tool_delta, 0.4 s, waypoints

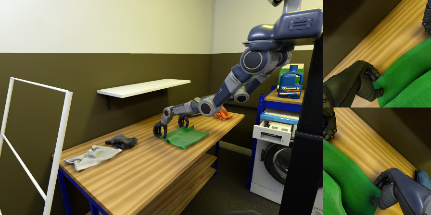R 165 539 1290, 3 100 -2, -78 4 63, 33, tips 15 22 125, 21 71 125, 4 69 125, -12 70 121, -28 71 109. L -8 538 1127, 3 100 -3, 63 -4 -77, 31, tips 15 -24 125, 21 -71 126, 4 -69 126, -13 -69 121, -28 -72 109. Base. Camera 1354, -1 28 96, 100 3 0

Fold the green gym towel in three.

R500498504501500500485t500507500i500491500m500492500r500493500l500492500 L500503506499500500482t500492499i500511499m500510499r500508500l500508500
